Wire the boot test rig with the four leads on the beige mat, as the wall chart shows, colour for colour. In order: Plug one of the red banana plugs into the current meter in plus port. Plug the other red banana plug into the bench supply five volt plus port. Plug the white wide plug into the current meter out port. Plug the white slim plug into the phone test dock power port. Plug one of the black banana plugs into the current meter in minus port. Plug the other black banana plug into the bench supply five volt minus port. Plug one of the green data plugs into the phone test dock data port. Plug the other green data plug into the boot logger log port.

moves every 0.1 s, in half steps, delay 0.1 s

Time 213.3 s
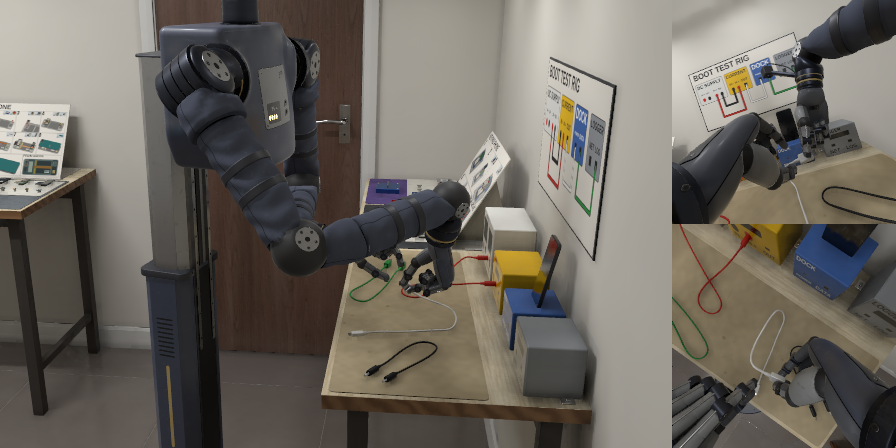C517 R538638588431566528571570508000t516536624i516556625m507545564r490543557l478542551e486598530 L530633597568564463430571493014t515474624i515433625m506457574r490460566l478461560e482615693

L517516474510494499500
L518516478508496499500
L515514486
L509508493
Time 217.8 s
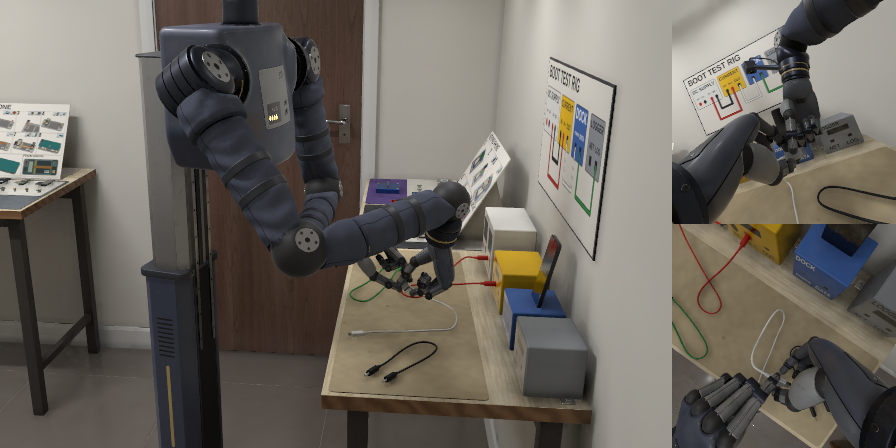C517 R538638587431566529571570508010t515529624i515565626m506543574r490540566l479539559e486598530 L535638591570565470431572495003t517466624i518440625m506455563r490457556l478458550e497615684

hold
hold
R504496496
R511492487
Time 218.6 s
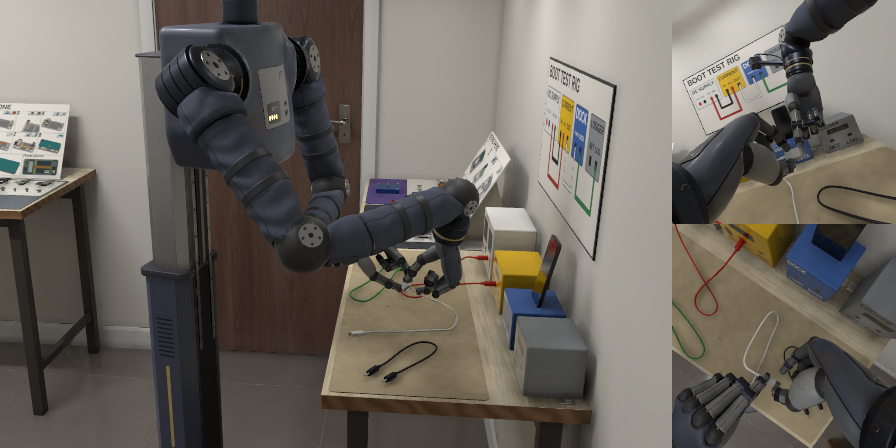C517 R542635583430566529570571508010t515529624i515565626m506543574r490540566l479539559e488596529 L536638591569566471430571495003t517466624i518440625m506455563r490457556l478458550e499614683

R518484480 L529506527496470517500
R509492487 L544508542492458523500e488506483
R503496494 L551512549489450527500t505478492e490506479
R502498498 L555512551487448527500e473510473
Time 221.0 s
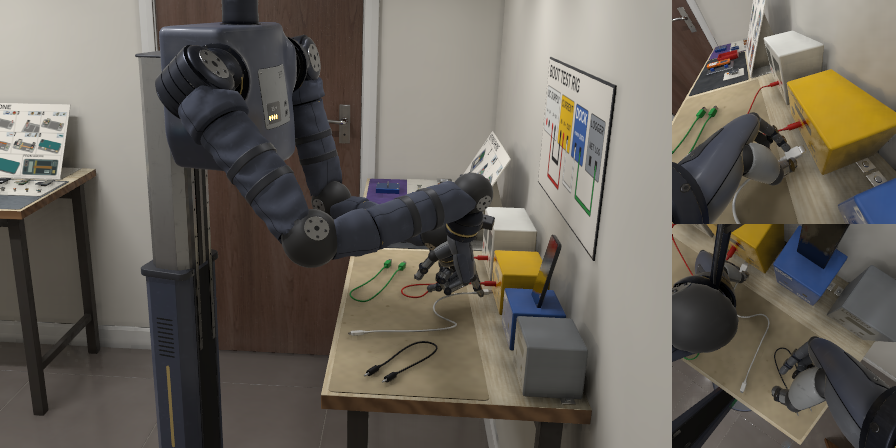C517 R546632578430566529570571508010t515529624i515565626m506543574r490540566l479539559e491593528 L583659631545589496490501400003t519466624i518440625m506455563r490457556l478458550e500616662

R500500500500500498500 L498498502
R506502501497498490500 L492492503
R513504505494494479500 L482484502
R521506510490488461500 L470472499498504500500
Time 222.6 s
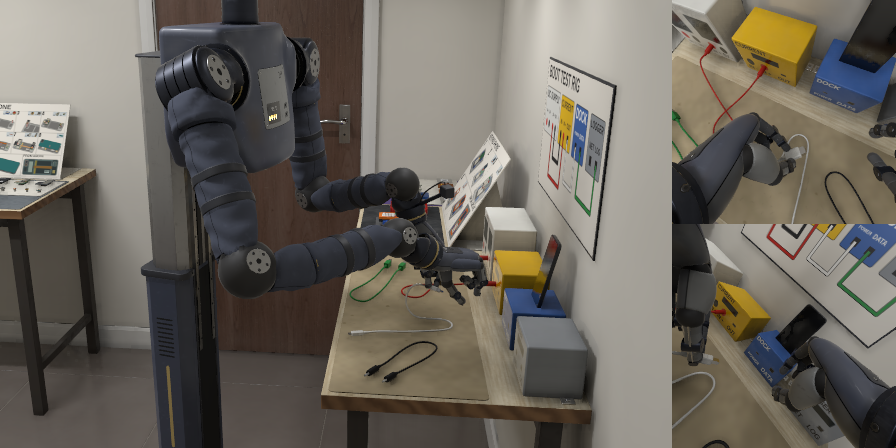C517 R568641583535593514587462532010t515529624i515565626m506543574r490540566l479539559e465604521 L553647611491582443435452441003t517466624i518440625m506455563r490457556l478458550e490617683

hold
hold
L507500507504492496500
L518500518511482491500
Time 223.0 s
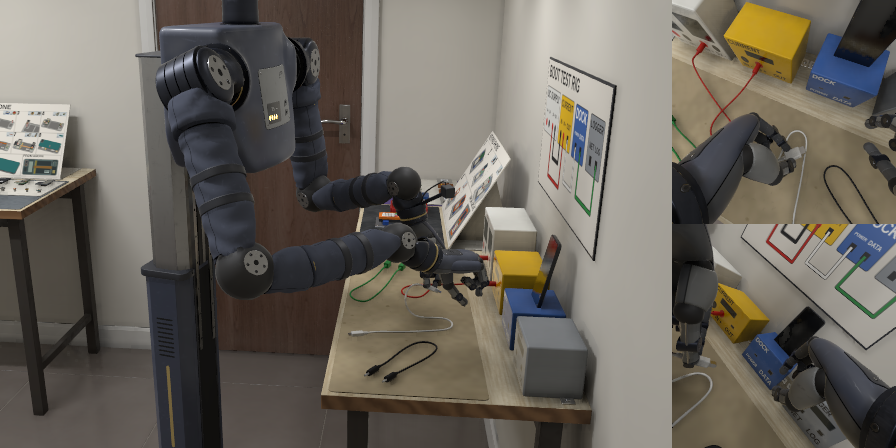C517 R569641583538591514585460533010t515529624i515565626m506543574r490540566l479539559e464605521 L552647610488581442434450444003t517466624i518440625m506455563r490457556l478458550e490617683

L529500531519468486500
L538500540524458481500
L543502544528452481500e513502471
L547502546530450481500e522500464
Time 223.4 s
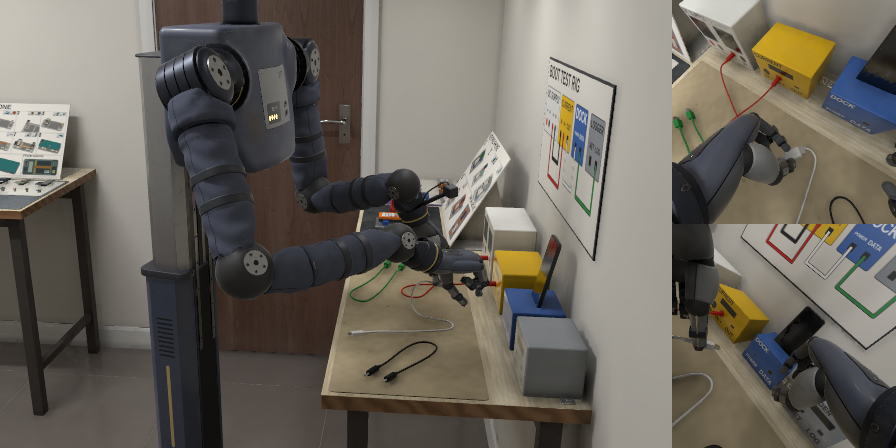C517 R569642583538591514585460533010t515529624i515565626m506543574r490540566l479539559e464605521 L559647617507587452444464425003t517466624i518440625m506455563r490457556l478458550e490617680

L549504545534448482500e530498457
L548506541533450485500
L550512533527460489500
L547520525521470492500
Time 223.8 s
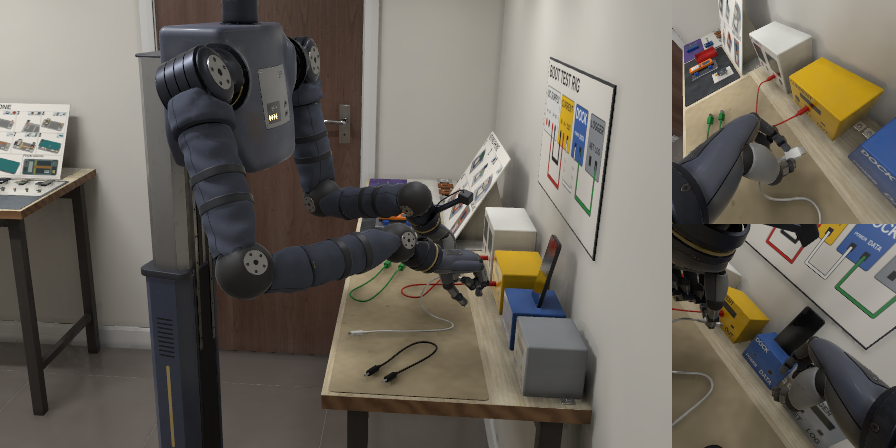C517 R569642583538591514586460533010t515529624i515565626m506543574r490540566l479539559e464604521 L570648628532593481473489404003t517466624i518440625m506455563r490457556l478458550e496617671

L540528514514482495500
L535534505
L530532499
L524526498500500500500
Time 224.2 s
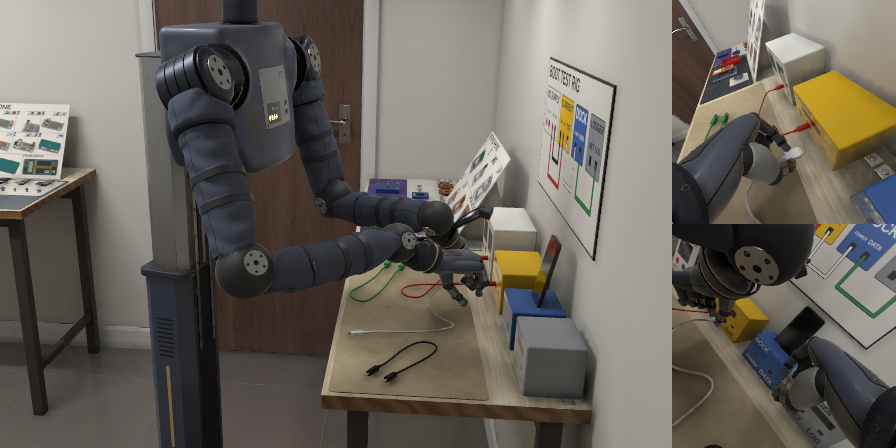C517 R569642583538592514586460533010t515529624i515565626m506543574r490540566l479539559e464605521 L579654632537593496487500401003t517466624i518440625m506455563r490457556l478458550e502615665

L516516496
L508510499
hold
hold
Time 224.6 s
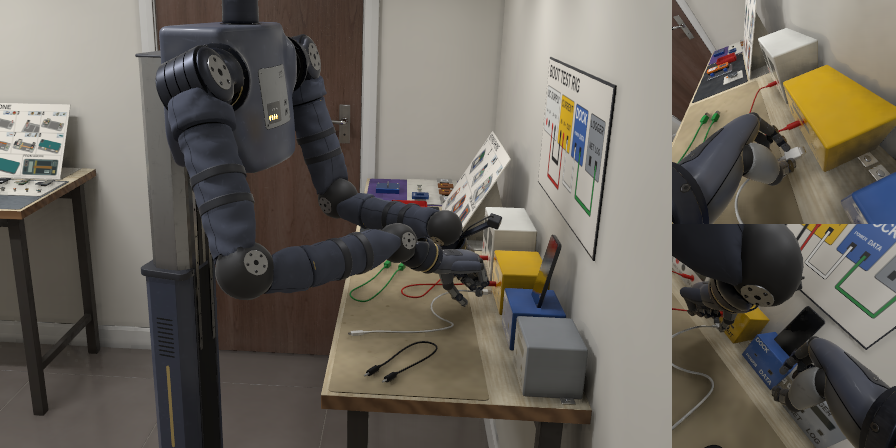C517 R569642583538592514586460533010t515529624i515565626m506543574r490540566l479539559e464605521 L583658631537593496487500401003t517466624i518440625m506455563r490457556l478458550e504614663

L500498500
hold
hold
L502500498500498502500
L506498497501496506500t504479492
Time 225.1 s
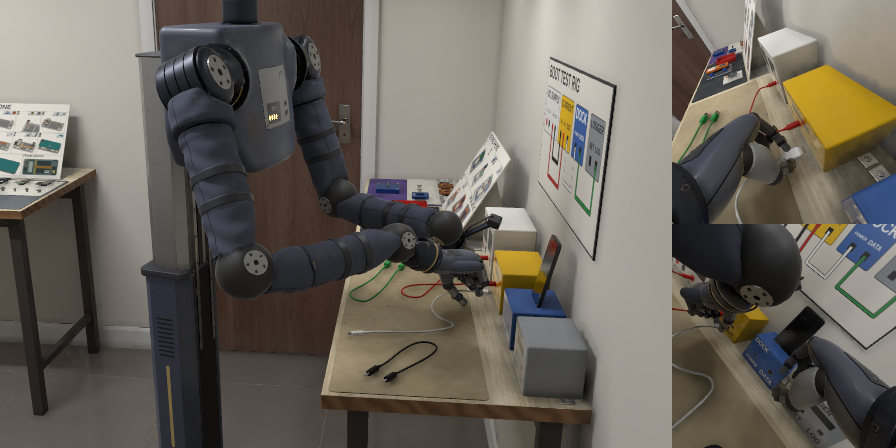C517 R569642583538591514586460533010t515529624i515565626m506543574r490540566l479539559e464604521 L583658631537593496487500401003t517466624i518440625m506455563r490457556l478458550e504614663

L512498497501496508500
L514498497501496510500
L514500497
L514498499500498502500
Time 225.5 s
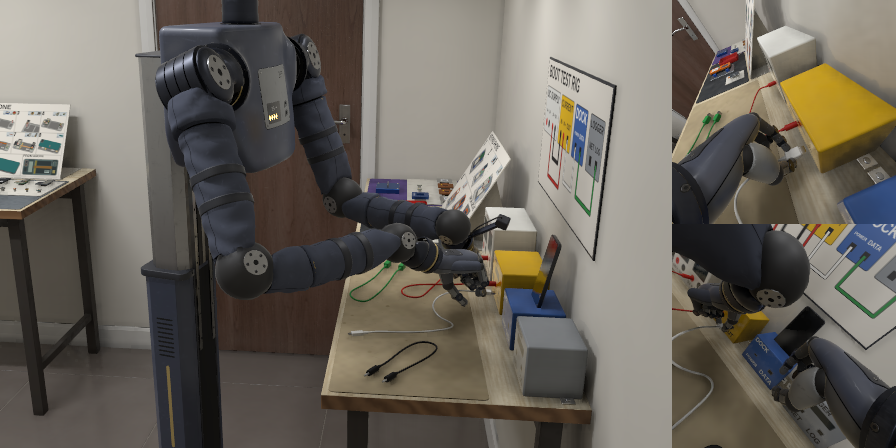C517 R569642583538591514586460533010t515529624i515565626m506543574r490540566l479539559e464604521 L585658631532595497490500400003t518466624i518440625m506455563r490457556l478458550e507613660

L514500501
L512498499
L510498499500500500500
L510500499
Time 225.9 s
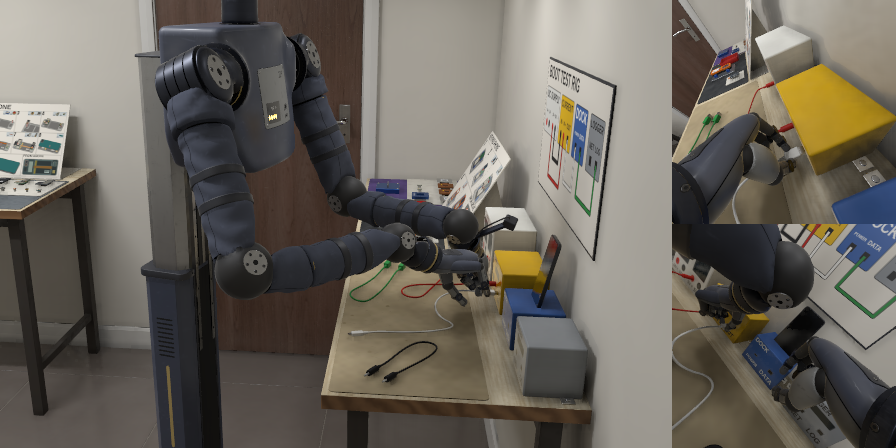C517 R568641583538591514585460533010t515529624i515565626m506543574r490540566l479539559e464604521 L587658630531595498491500400003t517466624i518440625m506455563r490457556l478458550e509612658

L510502499
hold
hold
R502502500 L504500500
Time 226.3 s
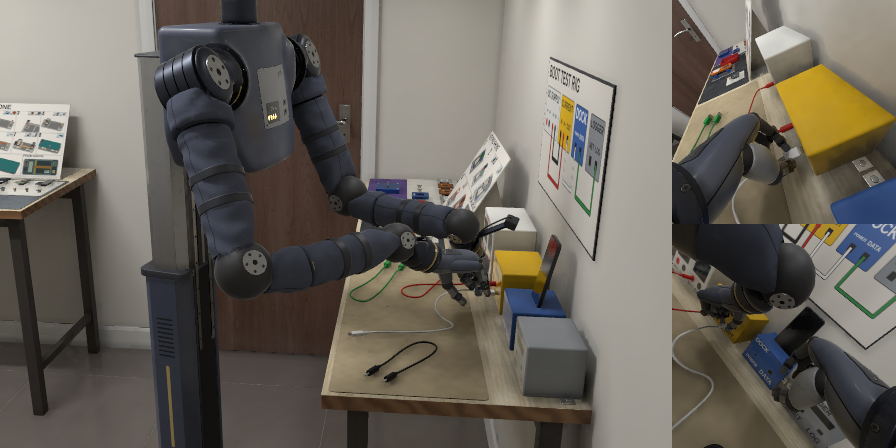C517 R568641583538591514585460533010t515529624i515565626m506543574r490540566l479539559e464604521 L587658630530595498491501400003t517466624i518440625m506455563r490457556l478458550e510612658

L500502500
L500506500
L502508502
L502502500
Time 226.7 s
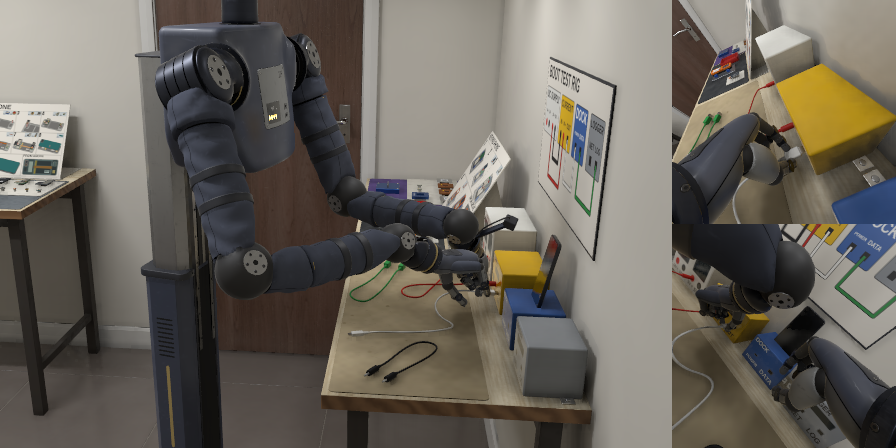C517 R569642583538591514585460533010t515529624i515565626m506543574r490540566l479539559e464605521 L587658630531595498491500400003t518466624i518440625m506455563r490457556l478458550e509612658

L502496498
R502500502 L504492498
L504492498
L502498500
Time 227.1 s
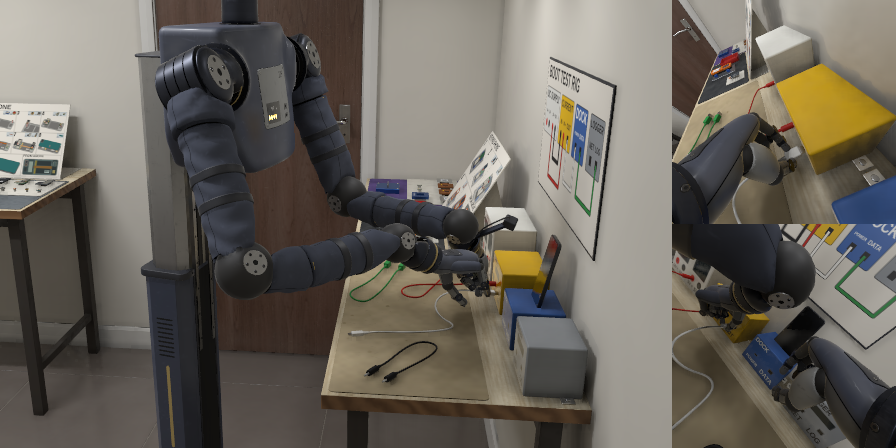C517 R569642583538591514586460533010t515529624i515565626m506543574r490540566l479539559e464605522 L587658630531595498491500400003t518466624i518440625m506455563r490457556l478458550e509612658

L504504502
L506504501
L510502499
L512500499
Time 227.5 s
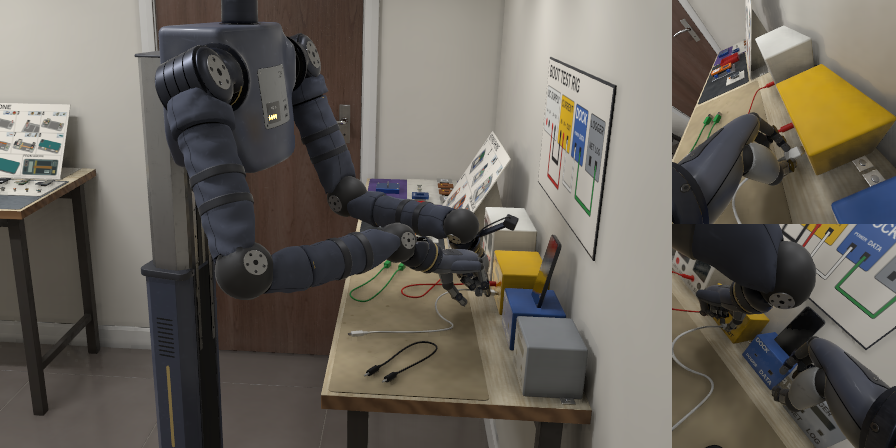C517 R569641583538591514585460533010t515529624i515565626m506543574r490540566l479539559e464605522 L587658630530595498491500400003t518466624i518440625m506455563r490457556l478458550e509612658

L514500499
R502502500
hold
hold
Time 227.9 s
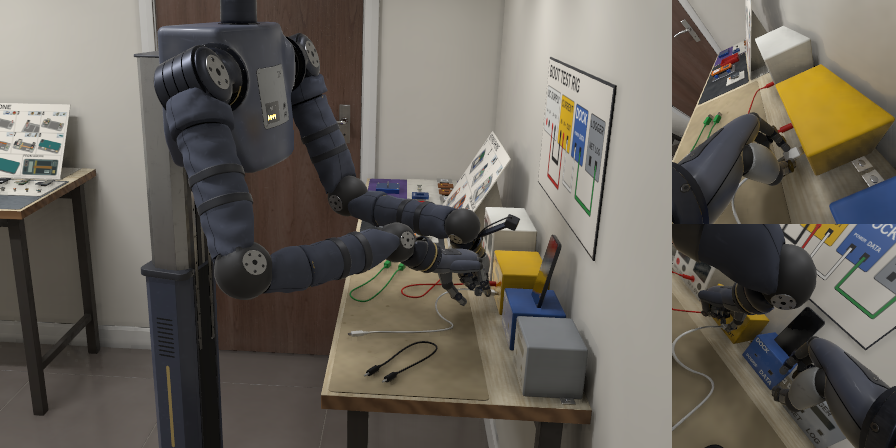C517 R568641583538591514585459533010t515529624i515565626m506543574r490540566l479539559e464605522 L587658630530595498492501400003t517466624i518440625m506455563r490457556l478458550e510612658

L504502500
L494502501e497504510
L490502501
L488502503
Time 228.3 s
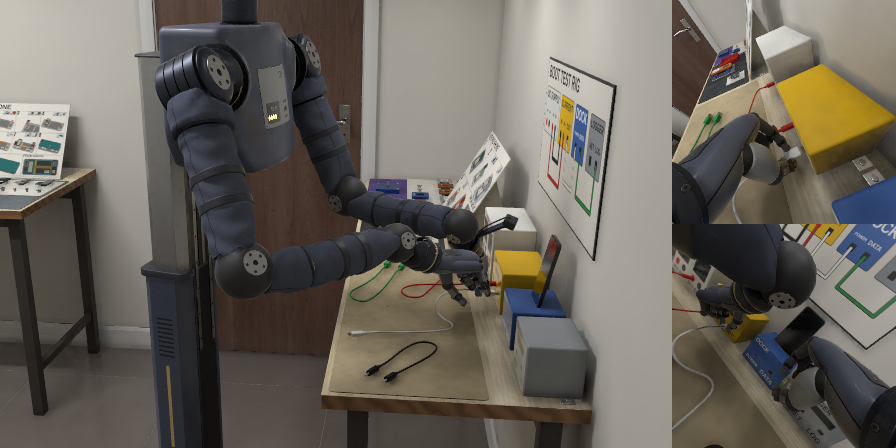C517 R569642583538591514586460533010t515529624i515565626m506543574r490540566l479539559e464605522 L587658630531595498491500400003t519466624i518440625m506455563r490457556l478458550e509612658

L488500503
hold
Lt501479492
hold
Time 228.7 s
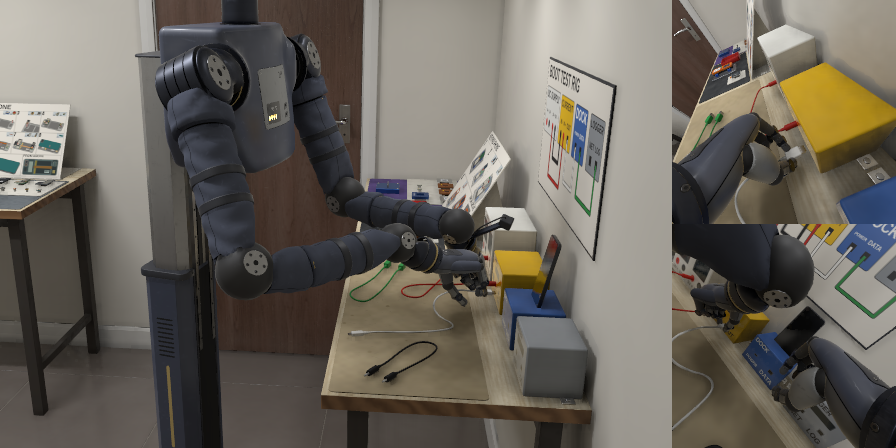C517 R569642583538591514585460533010t515529624i515565626m506543574r490540566l479539559e464605522 L585658630531595498491500400003t519466624i518440625m506455563r490457556l478458550e508613660

hold
L492492501
L482482502
L470472501498504500500
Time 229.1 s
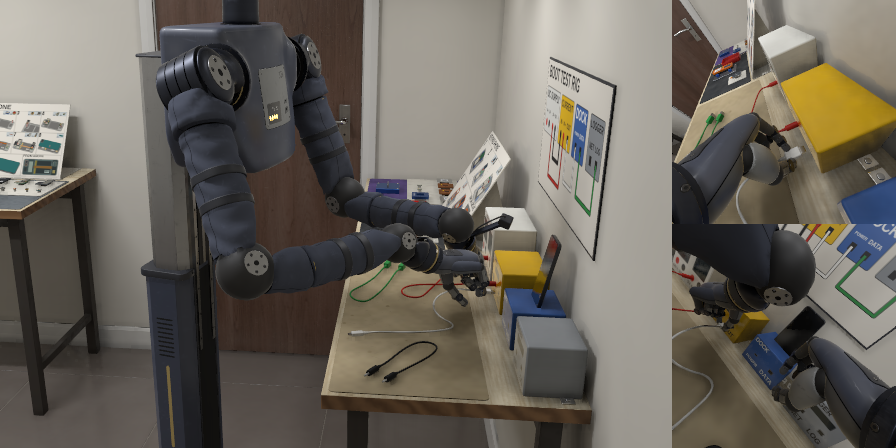C517 R569642583538592514586460533010t515529624i515565626m506543574r490540566l479539559e464605522 L584657631531595498491500400003t518466624i518440625m506455563r490457556l478458550e508613660

L459468496496508500500
L450470485488520503500
L445478473478532504500
L442484464469542507500
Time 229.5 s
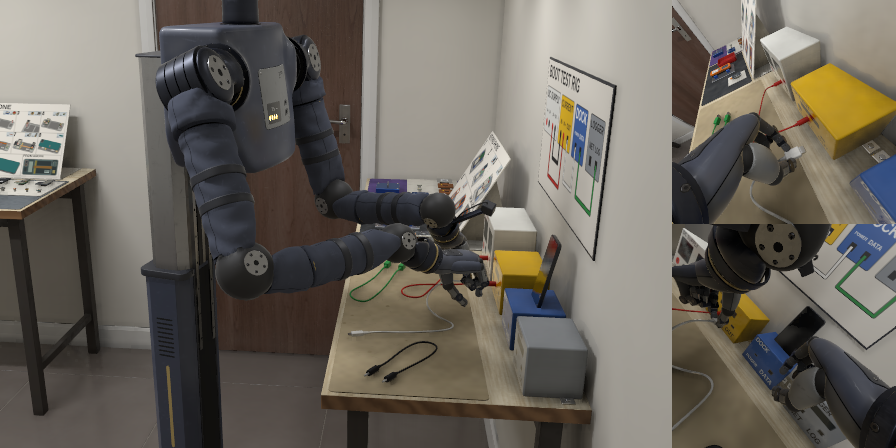C517 R569642583538591514586460533010t515529624i515565626m506543574r490540566l479539559e464605522 L573650627528595485477491403003t518466624i518440625m506455563r490457556l478458550e499616667

L441490456465550512500e457508555
L443492454465554514500e476500563
L443494452465554516500e486498558
L449494455470548517500e488498543
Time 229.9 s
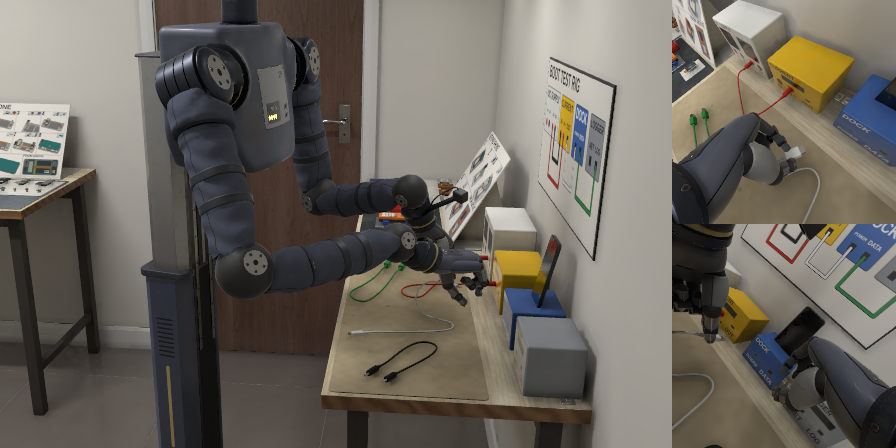C517 R569642583538591514585460533010t515529624i515565626m506543574r490540566l479539559e464605522 L562648618511590457449468420003t518466624i518440625m506455563r490457556l478458550e493617676

L458494462474540517500
L473496475483528512500
L485498487491516507500
L493500495
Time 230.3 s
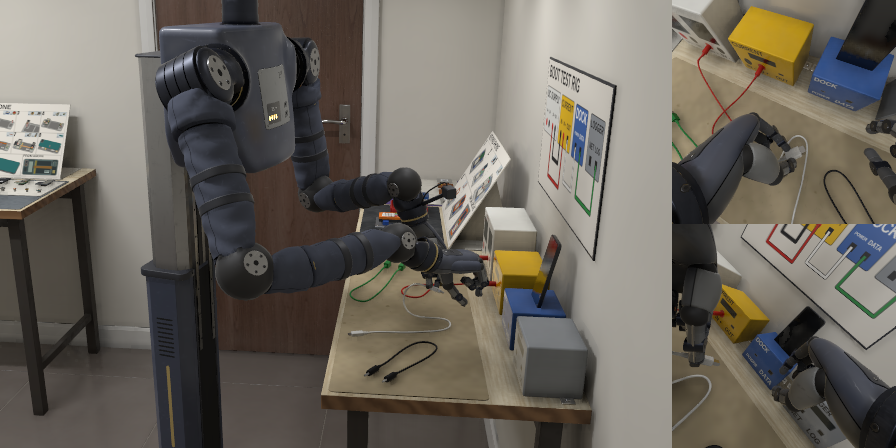C517 R569642583538591514585460533010t515529624i515565626m506543574r490540566l479539559e464605522 L553647610490582444435452441003t518466624i518440625m506455563r490457556l478458550e491617682

hold
hold
L509500507504492496500
L518500518509482491500
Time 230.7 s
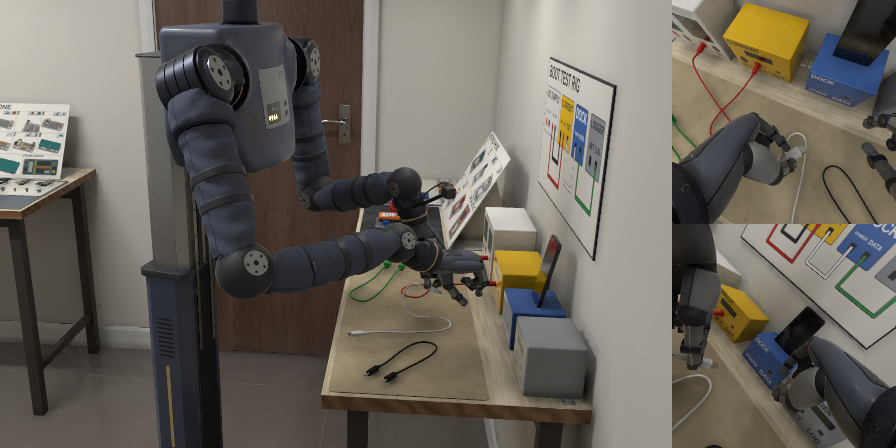C517 R569642583538591514586460533010t515529624i515565626m506543574r490540566l479539559e464605522 L553647610489581443435451442003t518466624i518440625m506455563r490457556l478458550e491616683

L527502531518472484500
L536502541526462479500
L545502548530454477500
L547504547532452479500e521500468
